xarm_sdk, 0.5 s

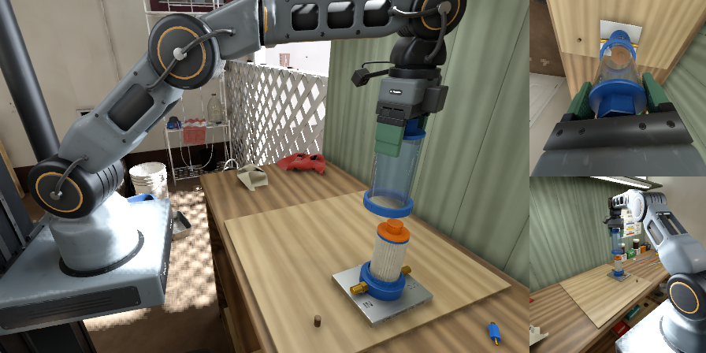R 612 -143 348, 1 1 -100, 88 47 1, 71. Base. Camera 293 -525 497, 20 88 -43, 97 -22 -1
arm.set_servo_cartesian([612.1, -143.3, 347.8, 179.4, -0.4, 118.3])
arm.set_gripper_position(640)
base.move(0.0, 0.0, 0.0)

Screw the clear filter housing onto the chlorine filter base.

arm.set_servo_cartesian([626.4, -159.0, 324.0, 179.3, -0.3, 120.7])
arm.set_gripper_position(548)
base.move(0.2, 0.0, 0.0)
